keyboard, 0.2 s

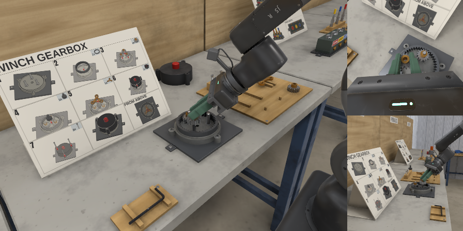R 33 379 591, -72 68 15, 20 0 98, 19. Camera 464, -3 55 84, 100 6 0

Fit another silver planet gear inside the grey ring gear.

> f8 x19
